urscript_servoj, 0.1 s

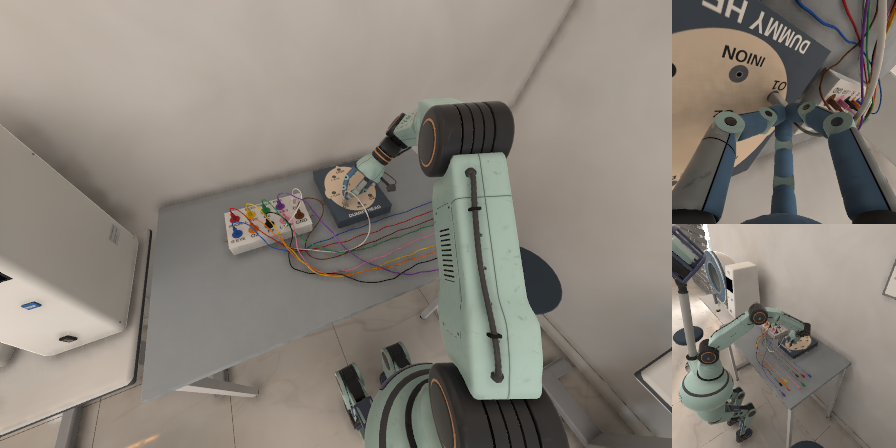R joints 22 42 73 42 78 -129, 545 -63 77, 0 64 -77, 1 77 64, 0, tips 0 -6 145, 7 5 146, -8 4 146. Torso joints 207. Base. Head -22 52. Camera 46 182 629, 57 -23 -79, -37 -93 0
servoj([0.3779, 0.7362, 1.2685, 0.7266, 1.3531, -2.2493])
rq_move(255)
set_thumb([0.000, -0.006, 0.145])
set_index([0.007, 0.005, 0.146])
set_middle([-0.008, 0.004, 0.146])
set_torso([0.207])
set_base([0.000, 0.000, 0.0000])
set_head([-0.3823, 0.9084])

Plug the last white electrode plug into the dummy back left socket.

servoj([0.3779, 0.7348, 1.2679, 0.7252, 1.3543, -2.2480])
set_thumb([0.000, -0.002, 0.143])
set_index([-0.001, 0.000, 0.141])
set_middle([0.001, 0.000, 0.141])
set_base([0.000, 0.000, -0.0002])
